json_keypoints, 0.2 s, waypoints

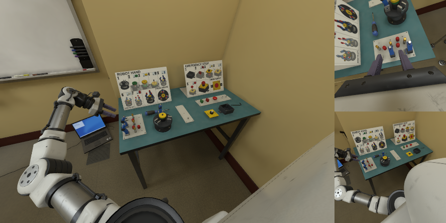R 850 35 1000, -9 -71 -70, -99 15 -2, 46. Base. Head -26 41. Camera 246 -37 1451, 68 -33 -65, -44 -90 0
{"arm": {"points": [860.6, 119.8, 1084.6, 882.4, 30.3, 1001.0, 817.6, 40.0, 999.4]}, "base": [0.0, 0.0, 0.000], "head": [-0.451, 0.711]}

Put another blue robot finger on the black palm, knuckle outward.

{"arm": {"points": [861.6, 118.2, 1051.7, 883.1, 29.6, 967.1, 818.0, 37.9, 967.3]}, "head": [-0.448, 0.712]}
